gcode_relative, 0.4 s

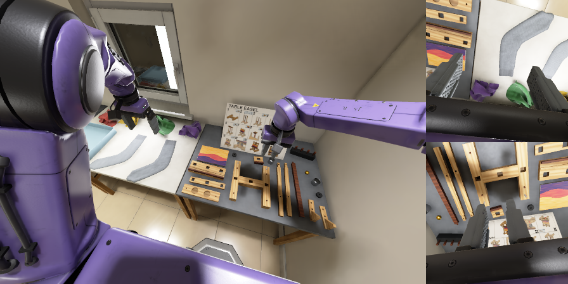R 492 -118 334, 0 0 -100, 0 100 0, 28. L 447 369 404, 0 0 -100, 0 100 0, 94. Base. Camera 125 17 788, 63 15 -77, 23 -97 0

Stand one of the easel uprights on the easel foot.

T1 G91 G1 X1.9 Y-65.5 Z-89.3
